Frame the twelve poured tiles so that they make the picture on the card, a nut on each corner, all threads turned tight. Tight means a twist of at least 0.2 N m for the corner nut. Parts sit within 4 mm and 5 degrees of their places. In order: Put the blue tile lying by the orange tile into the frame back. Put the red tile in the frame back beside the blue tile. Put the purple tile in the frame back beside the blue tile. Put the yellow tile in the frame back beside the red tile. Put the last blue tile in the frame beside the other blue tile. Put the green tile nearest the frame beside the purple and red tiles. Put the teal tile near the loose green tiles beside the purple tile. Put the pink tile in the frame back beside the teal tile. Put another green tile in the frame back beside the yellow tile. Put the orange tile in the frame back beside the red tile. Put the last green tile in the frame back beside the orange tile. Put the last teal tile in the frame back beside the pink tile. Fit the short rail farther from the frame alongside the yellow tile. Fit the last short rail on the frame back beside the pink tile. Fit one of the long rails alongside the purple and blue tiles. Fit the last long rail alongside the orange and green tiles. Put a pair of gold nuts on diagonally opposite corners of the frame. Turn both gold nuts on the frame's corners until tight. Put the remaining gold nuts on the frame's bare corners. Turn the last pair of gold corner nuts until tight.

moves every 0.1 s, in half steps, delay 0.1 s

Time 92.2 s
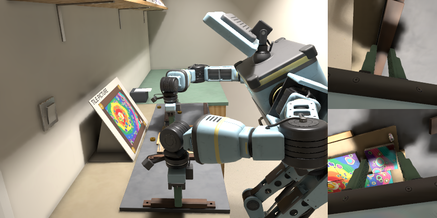C519 R506628555502600502507498600057e543577622 L507630418499600500508500600023e577567384

R500500500484500502500
R499500499473500502500
R497502494480500501500
R498500484
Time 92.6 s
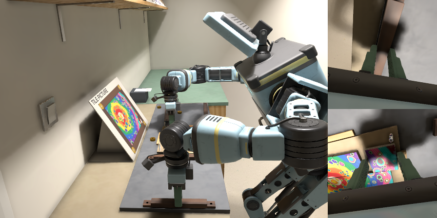C519 R506628555502599488507511599058e545580627 L507630418499600500508500600023e577567384

R498500479
R499500480
R500500489
R498500493
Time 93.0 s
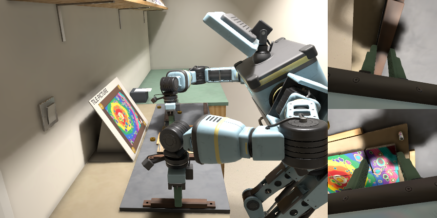C519 R506628551502599488507512599058e544580625 L507630418499600500508500600023e577567384

hold
hold
hold
R500488503 L500482500
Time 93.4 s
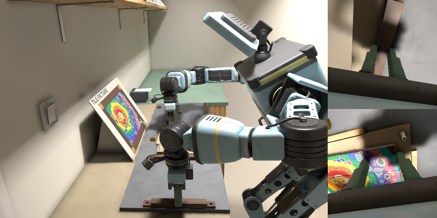C519 R505628551502599488507511599058e544580624 L507630418499600500508500600023e577567384

R503476508499498501474 L500464503
R515466522500488503500e511476524 L502448518e497482503
R530462539503476503500 L505444538e492476506
R546468559503458506500 L508460568e478478512
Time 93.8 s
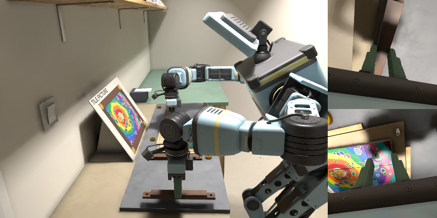C519 R508622554501599489501511599031e545578627 L507622420499600500508500600023e577565384

R560482576503446506500 L509484590e461478521
R568488586504440507500 L509496602e453478527
R569488587504438507500 L510500603e453476530
R571488585504438504500 L512500602
